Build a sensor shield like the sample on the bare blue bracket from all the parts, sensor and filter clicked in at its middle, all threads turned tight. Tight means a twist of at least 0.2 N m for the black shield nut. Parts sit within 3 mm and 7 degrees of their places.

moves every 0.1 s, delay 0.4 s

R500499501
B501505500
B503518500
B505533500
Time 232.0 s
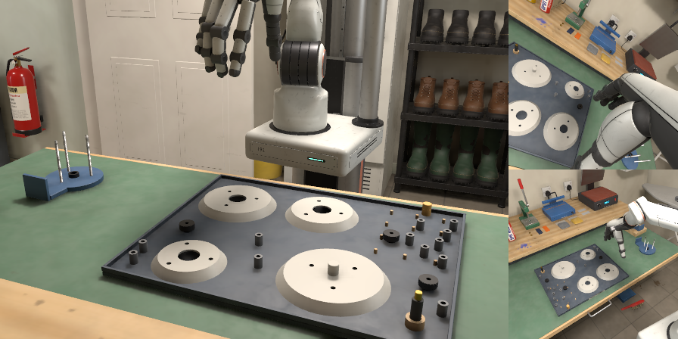C521 R497545495500600500450500413136t521485675i530648677m506649678r482650673l460647646e533479626

R502501498 B506540500
B505538500
B504526500
hold
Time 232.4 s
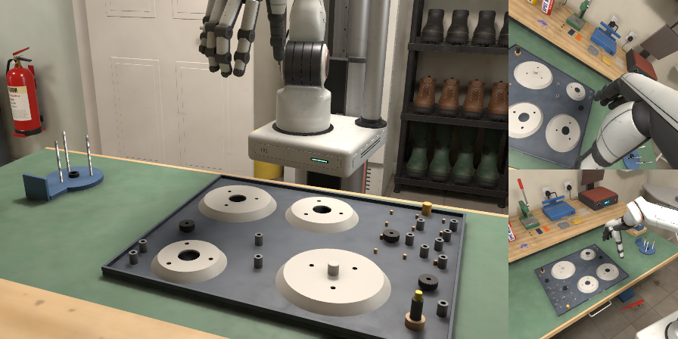C521 R502545490501600500450500413136t521484675i530648677m506649678r482650673l460647646e539479622

hold
hold
hold
hold
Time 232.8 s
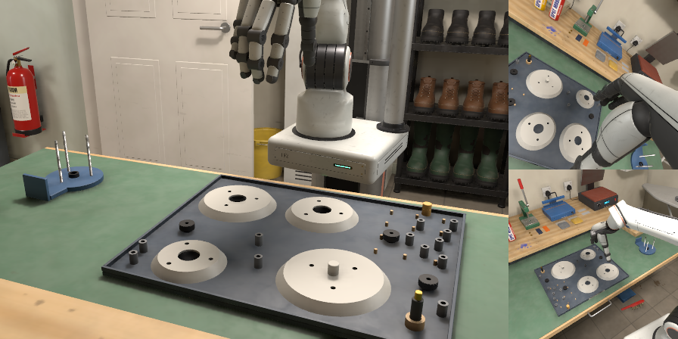C521 R512545482500600501450501413136t521484675i530648677m506649678r482650673l460647646e548479614

hold
hold
R500500501
R500505501e500505500
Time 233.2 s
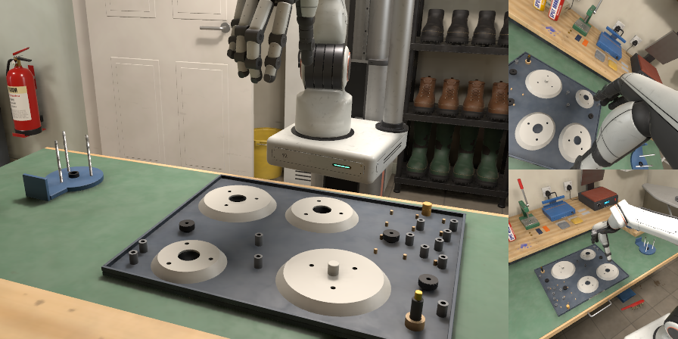C521 R512545483500600501450501413136t521484675i530648677m506649678r482650673l460647646e548479615

R499512501e500513500
R499520500e500519500
R500525500e500521500
R500525501e500521500
R500522501e500521500
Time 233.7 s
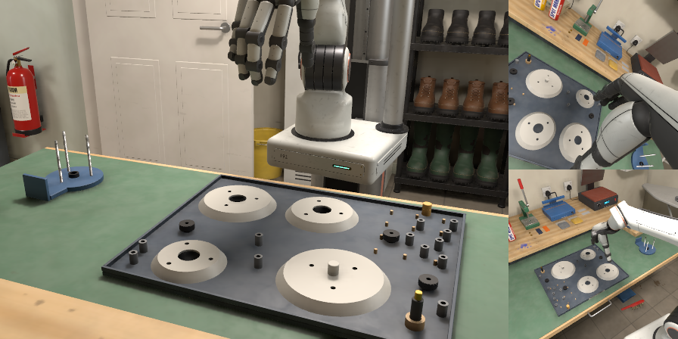C521 R512548483500600501450501413136t521484675i530648677m506649678r482650673l460647646e548482615

R499519501e500521500
R499519501e500521500
R499520500e500521500
R500520500e500521500
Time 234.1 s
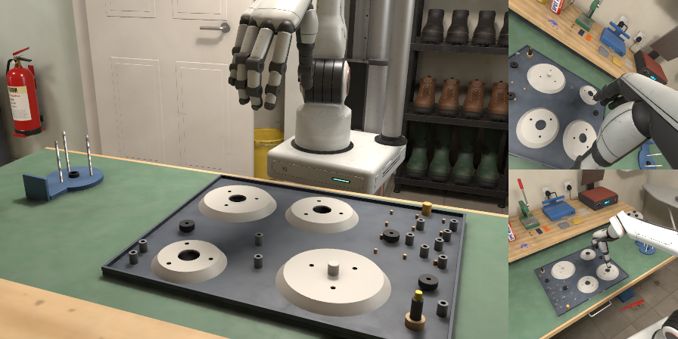C521 R512558483500600501450501413136t521484675i530648677m506649678r482650673l460647646e548491615

R500518501e500521500
R500512501e500519500
hold
hold
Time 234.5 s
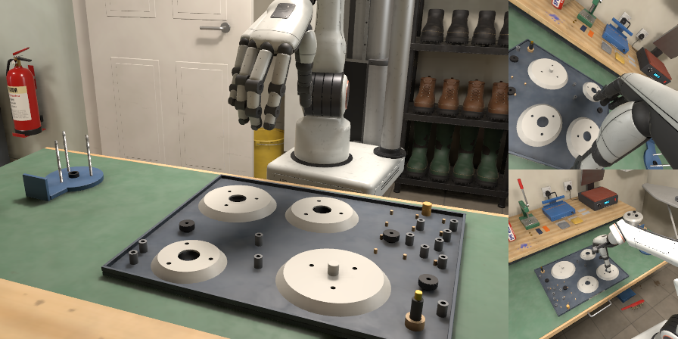C521 R512567483500600501450501413136t521484675i530648677m506649678r482650673l460647646e548500615

hold
hold
hold
hold
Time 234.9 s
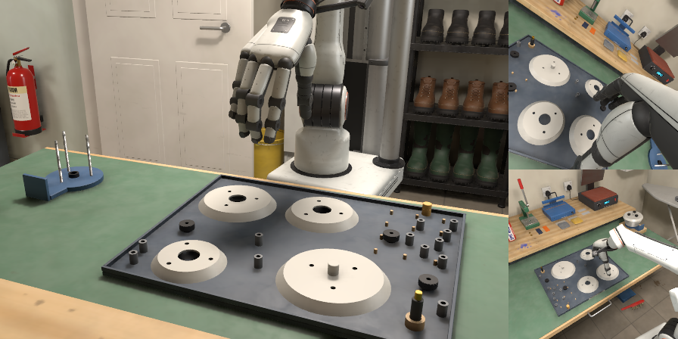C521 R512570483500600500450500413136t521484675i530648677m506649678r482650673l460647646e548505615

Ri498500500m500488500r500497501
Ri496500500m500457491r500465500l501486506
Ri493500499m501425462r501423476l505444506
Ri494500499m503430441r503417439l510413476
Rm505460440r504448424l508428440
Rm504488468l504465438
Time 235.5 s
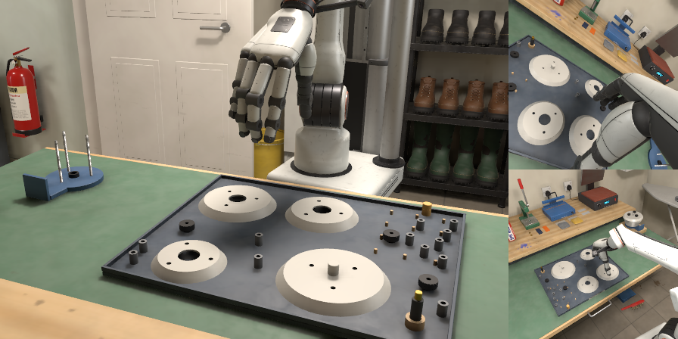C521 R512571483500600501450501413136t521485675i529649677m506642678r482647673l460647646e548505615

Rm500497490l501497463
Rm500500496l501501491
Rm499500496r500500498l501500497
Rr500500499l501500497
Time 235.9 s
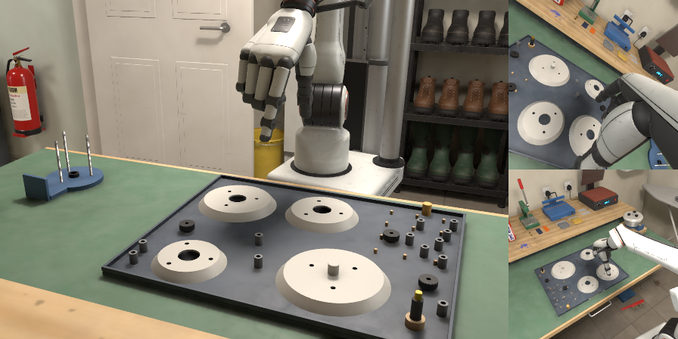C521 R512570483500600501450501413100t521484675i522648676m509563613r486557605l470554608e548505615

R499501498t500504501i499489502
R496507490t500509501i499483502l500501498
R493512483t500511501i500482501
R491514479t500513500i500487500
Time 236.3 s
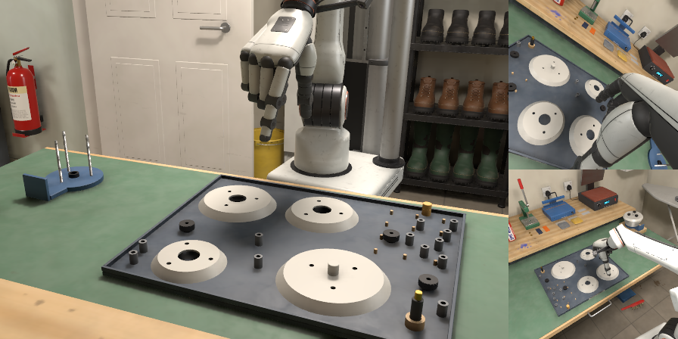C521 R512571483500600501450501413099t521484675i522648676m509562606r486557594l470554588e548505615

R492514480t500512500i500488500
R492514479t500513500i500486500
R492514479t500513500i500487497
R492514480499501500500t500512500i500487489
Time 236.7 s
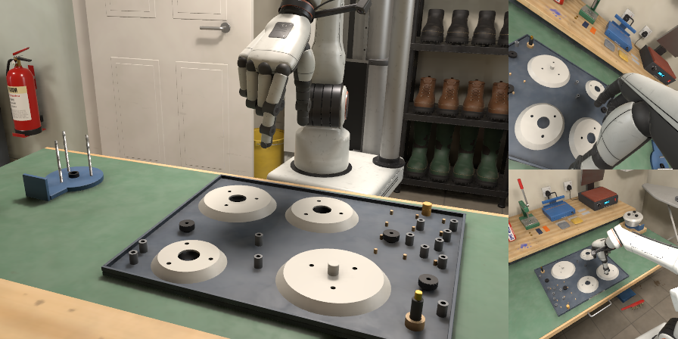C521 R510574478500600501450501413080t522495677i521629678m509562606r486557594l470555585e546504607

R491514480t500511500i502488481
R491515479t500510496i502489483
R491514479t500510489i502490490
R492514480t501510482i501491497
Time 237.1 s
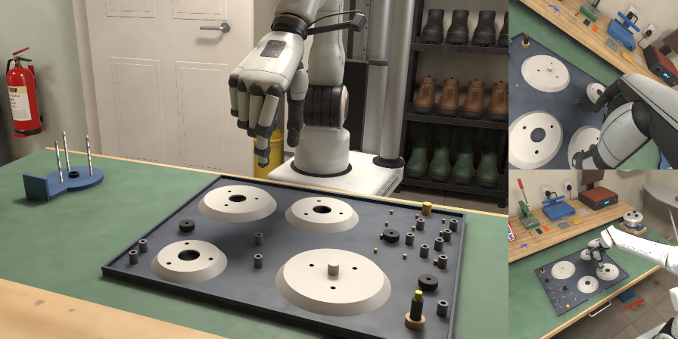C521 R506581468500600502450502413055t522511677i521612676m509562606r486557594l469555585e544503597

R492513480498501501500i500497499
R492514479t501508489i500496500
R492514479t501511495
R491514480t499500502i500498499m500500499r500500499l501500499
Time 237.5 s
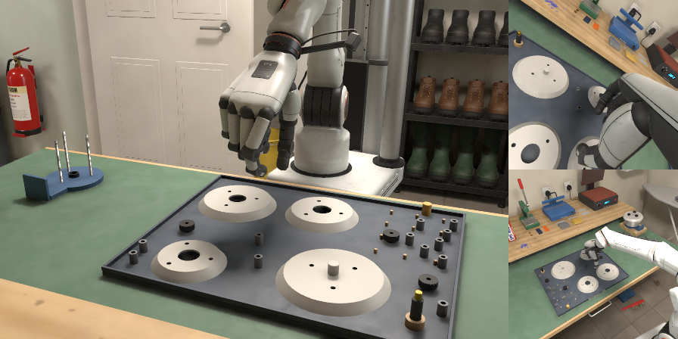C521 R503587459501600501450502414033t522525670i524597657m509562606r486557594l469555585e541504586

R492514481t499496501i500499499m500501500r499500500l501500500
R494516485t500500499i500499500m500500501r499500500
R496515490t502508496m500500501r500500501
R497508496t500501499i500498499m500500499r500500499l500500499
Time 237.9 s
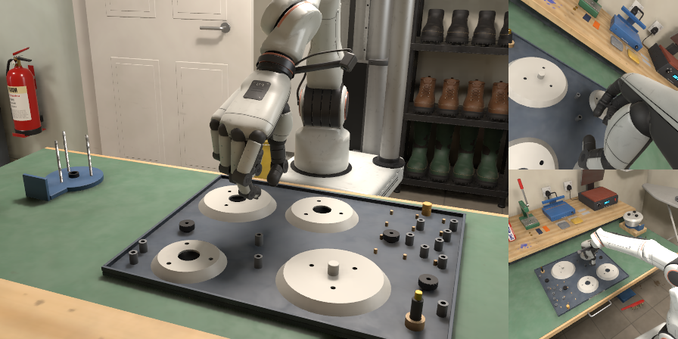C521 R499594449500600501449501414020t523536656i524593657m509562605r486557594l469555585e538506576

Rt501501499i500499500m500500499r501500500
Rt500500499i500499500l501500500
Rt501505498i500497499m500500499r500500498l501500499
Rt501505499i501496499m500500495r500500496l501501496
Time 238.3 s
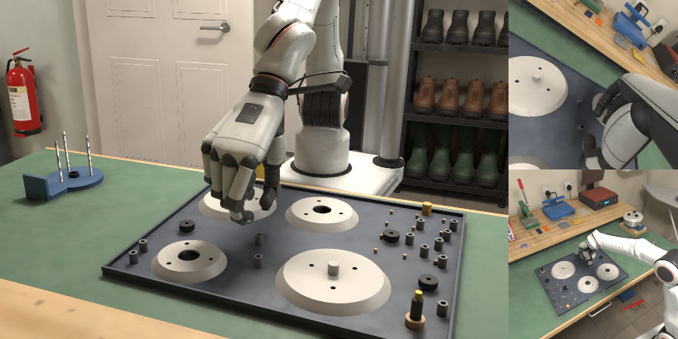C521 R497601443500600501449501414018t523538655i524593657m509562606r486557594l470555585e536508570

Rt501503500i500501500m500500501r500500501l500500501
R500498501t500501501l500500502
R500497502m500500503
Rm500501501
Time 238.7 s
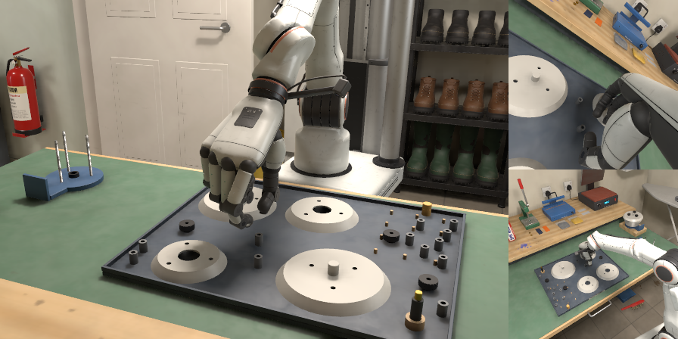C521 R497601443500600500449500414016t524539654i525591656m509562604r486557592l470555584e536508570

hold
Rm500500501
hold
R502505500
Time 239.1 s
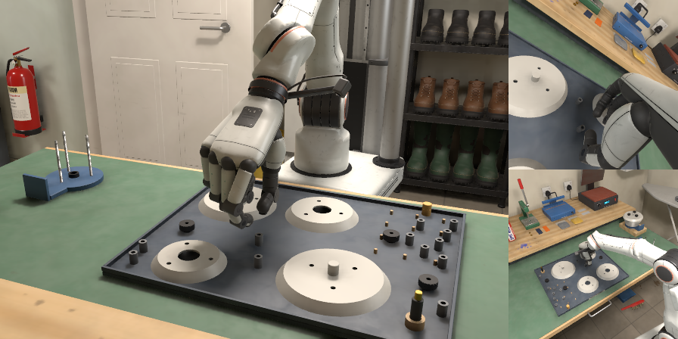C521 R497600443500600500449500414015t524541655i525593656m509561605r486557594l470555585e536508571

R505513500
R505518500
R503517501
R501512501
hold
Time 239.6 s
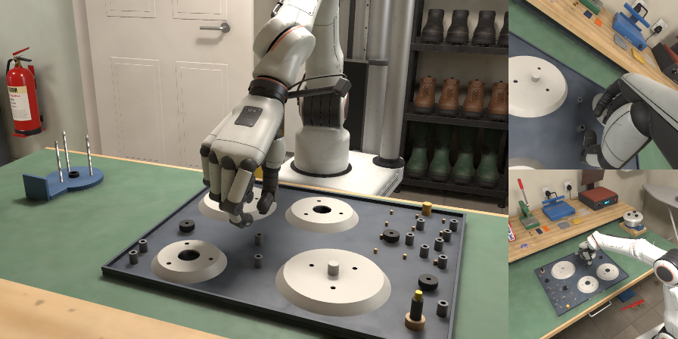C521 R497602443500600500449500414015t524541655i524593656m509562606r486557594l470555585e536508570

hold
hold
hold
R499500501
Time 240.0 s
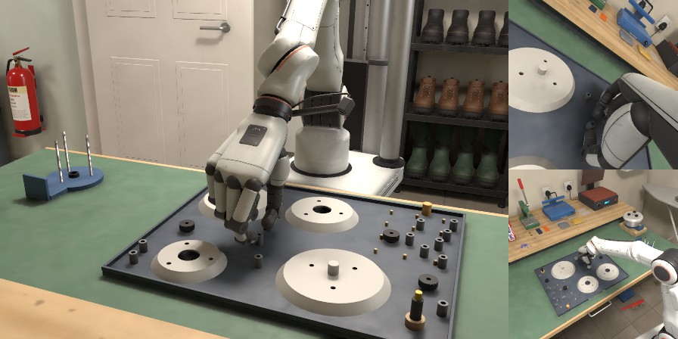C521 R498608443500600500449500414015t524541655i524593656m509562606r486557594l470555585e536509568

R500503501
R500504501
R500504501
R500504502
R500505502
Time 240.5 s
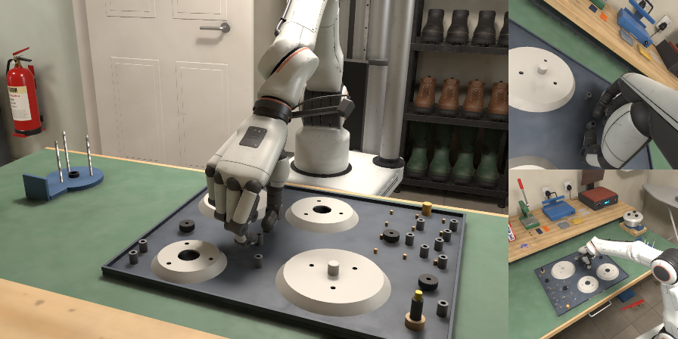C521 R498609443500600500449500414015t524541655i524593656m509562606r486557594l470555585e536509568

R500504501
R499504501
R500499501
hold
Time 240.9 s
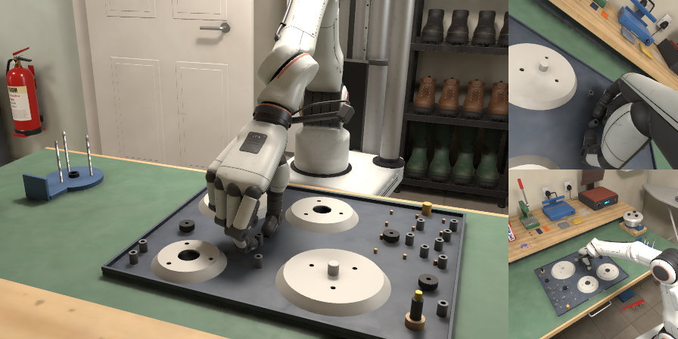C521 R499611443500600500449500414015t524541655i524593656m509562606r486557594l470555585e536509568

hold
hold
hold
Ri499500501
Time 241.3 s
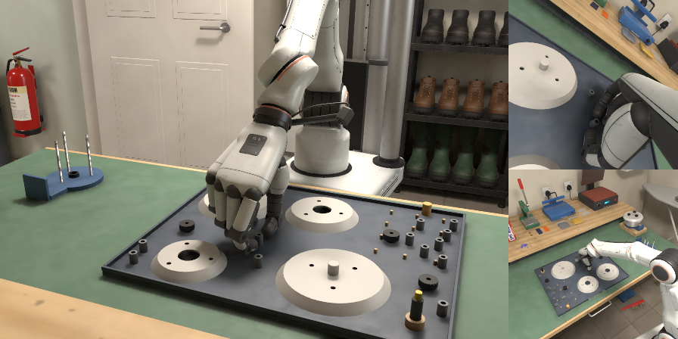C521 R498612443500600500449500414015t524541655i525593656m509562606r486557594l470555585e536509567

R499498501t500505500i500496501
R497495501500501499500
R497494500i501495500
Rt500502500i501494499
Rt500502500i501494499
Rt500502500i500495500
Rt500503500i500495500
Rt500503500i500495500
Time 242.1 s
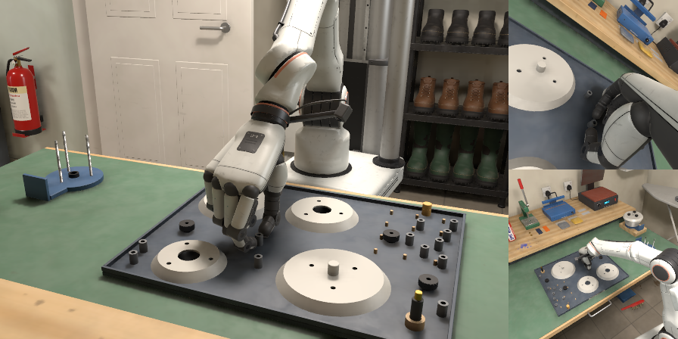C521 R498610443501600500448500415008t524546655i525588657m509561605r486557594l470555585e536509567

Rt500504500i501495500
Rt500504500i501495500
Rt500501499i500499499r500500499
Rt501502498i501497498m500500496r500500496l500501497
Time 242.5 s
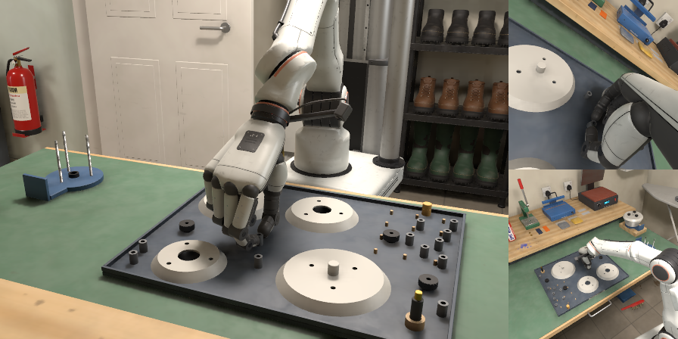C521 R498610443501600500448500415002t524548655i526582657m509561605r486557594l470555585e536509567

Rm500499495l501500496
Rt501504498i501495498r500500496l501501496
Ri500496498m500500495r500500496l501501496
Rm500500495r500500496
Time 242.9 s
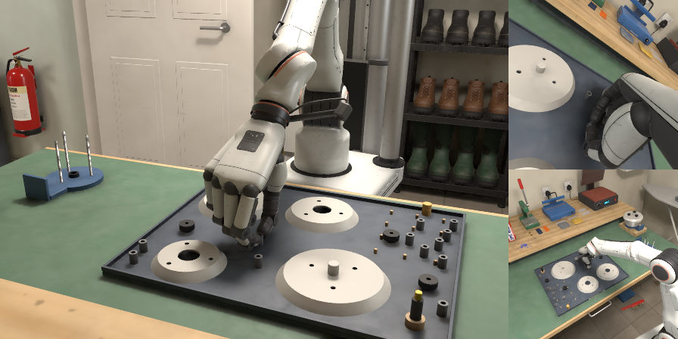C521 R498610443501600500448500415000t524550655i526580657m509561605r486557594l470556585e536509567

Rr499500496l500501497
Rm500500496r499501496l500501497
R499493502
R499480502m500501497r500501497l500501497
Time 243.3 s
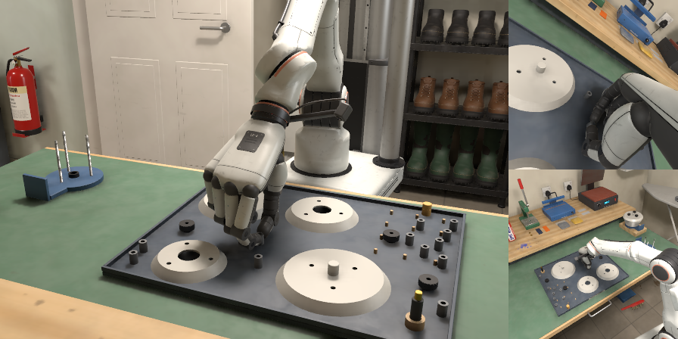C521 R498610443501600500448500415000t525550654i526579657m509561599r486557588l470557579e536509567

R496468504500501500500
R489461510500502500500t500504499m500502498r500502498
R478466518501503500500
R467479527500504500500
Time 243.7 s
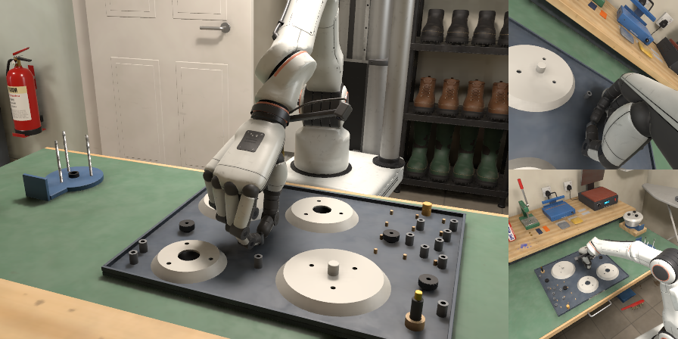C521 R498608443501600500448500415000t525550654i526579657m509561594r486558584l469558576e536509569

R459491533500505500500
R456495535501506500500
R456494535501507500500
R457494535500506500500
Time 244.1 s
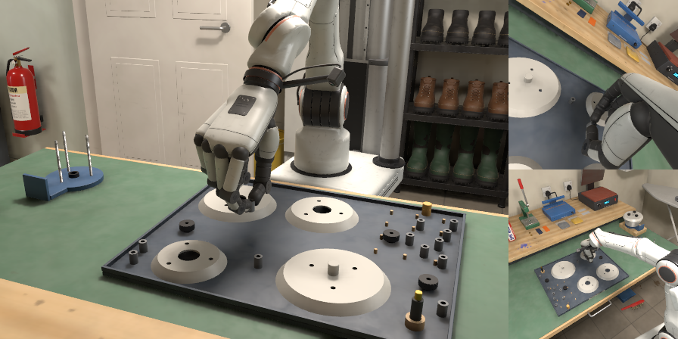C521 R491594448500600500445500417000t524550654i526579657m509563592r486559582l469559574e536507576

R458495535501506501500
R457495535501506501500
R456494535501507501500
R456495535501507501500
